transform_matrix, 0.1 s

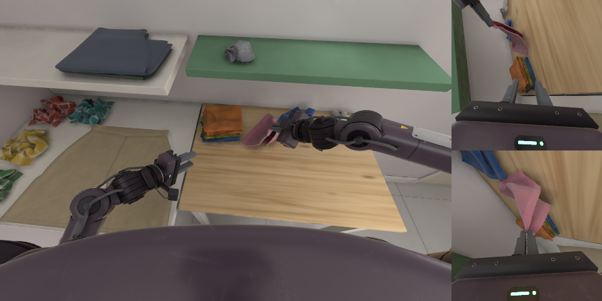R 520 -184 187, 66 33 -67, -74 47 -48, 2. L 398 120 163, 65 -57 -50, -38 33 -86, 35. Base. Head 0 58. Camera 122 -1 665, 53 0 -85, 0 -100 0
right matrix: -0.156 -0.737 0.658 0.520 -0.816 0.472 0.335 -0.184 -0.557 -0.484 -0.675 0.187; gripper: 0.002
left matrix: -0.656 -0.377 0.654 0.398 -0.755 0.331 -0.566 0.120 -0.003 -0.865 -0.502 0.163; gripper: 0.035
base: 0.000 0.000 0.000
head: -0.001 1.013

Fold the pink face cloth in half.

right matrix: -0.073 -0.732 0.678 0.507 -0.860 0.390 0.329 -0.188 -0.506 -0.559 -0.658 0.214; gripper: 0.001
left matrix: -0.656 -0.378 0.654 0.398 -0.755 0.331 -0.566 0.120 -0.002 -0.865 -0.502 0.163
